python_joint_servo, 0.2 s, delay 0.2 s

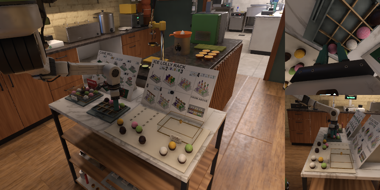R joints -80 65 99 76 -68 -76 28, 742 288 870, 0 0 -100, 49 87 0, 31. Torso joints 546. Base. Camera 279 -555 1450, 55 69 -47, 77 -64 -4
arm.servo_j([-1.388, 1.141, 1.729, 1.322, -1.178, -1.330, 0.491])
arm.gripper.move(0.031)
torso.move(0.546)
base.move(0.000, 0.000, 0.000)

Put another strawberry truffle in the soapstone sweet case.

arm.servo_j([-1.385, 1.125, 1.733, 1.303, -1.167, -1.312, 0.501])
arm.gripper.move(0.046)
